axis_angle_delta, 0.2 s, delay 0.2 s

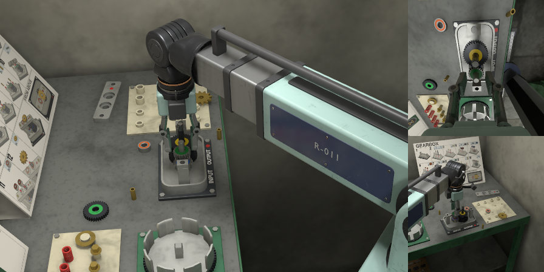R 611 -147 97, 1 0 -100, -80 -61 0, 39. Base. Camera -43 654 934, 47 -63 -62, -83 -56 -5

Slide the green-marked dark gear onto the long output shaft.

position: 2.6 5.1 2.5; rotation: -0.19 -0.89 0.41 0.1; gripper: 5.9
base: 0.0 0.0 0.0
